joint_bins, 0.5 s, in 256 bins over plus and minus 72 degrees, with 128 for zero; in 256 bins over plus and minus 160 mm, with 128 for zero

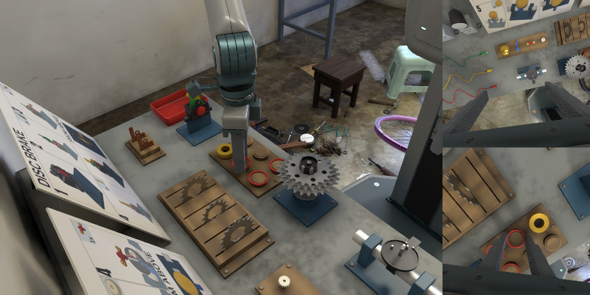R joints 101 23 -113 94 -81 71 106, 629 -95 872, 0 -1 -100, -62 -79 0, 42. L joints 128 48 -109 92 -65 99 -138, 589 343 1163, 0 0 -100, 0 -100 0, 128. Torso joints 659. Base. Camera 926 420 1430, -33 -68 -66, -86 50 -8

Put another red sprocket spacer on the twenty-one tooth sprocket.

139 122 136 128 140 138 141 66 128 128 128 128 128 128 128 255 128 128 128 128
